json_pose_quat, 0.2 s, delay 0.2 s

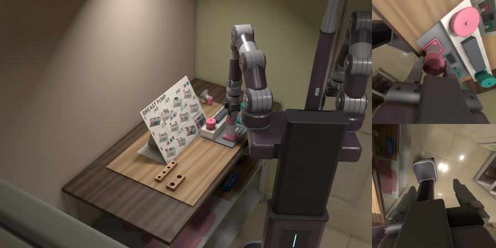R 289 -199 1140, 0 0 -100, 0 -100 0, 94. L 375 266 997, 1 0 -100, 97 26 1, 50. Base. Camera -1429 407 2250, 81 4 -58, 5 -100 0
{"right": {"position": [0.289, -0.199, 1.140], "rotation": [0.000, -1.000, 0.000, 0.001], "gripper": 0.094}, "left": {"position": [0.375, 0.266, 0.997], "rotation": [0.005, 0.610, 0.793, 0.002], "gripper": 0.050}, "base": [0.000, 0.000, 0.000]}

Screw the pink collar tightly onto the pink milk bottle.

{"right": {"rotation": [0.000, -1.000, 0.000, 0.000]}, "left": {"position": [0.374, 0.266, 0.990], "gripper": 0.040}}
